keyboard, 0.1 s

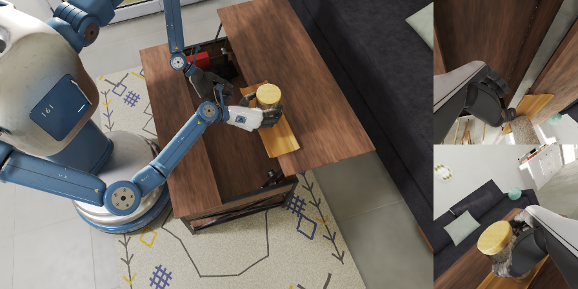R 136 1051 724, 57 41 71, 78 -1 -62, 99, tips 20 10 176, 28 132 180, 4 129 178, -18 127 173, -37 125 155. L -19 1176 884, 90 0 -43, 0 -100 0, 42, tips 22 -35 176, 30 -98 178, 6 -98 178, -18 -99 172, -39 -102 155. Camera 1830, -6 89 45, 100 7 0

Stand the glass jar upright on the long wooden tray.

R> z20 thumb 1 -8 0 index 1 5 -1 middle 0 4 0 ring 0 4 0 little 0 3 -2
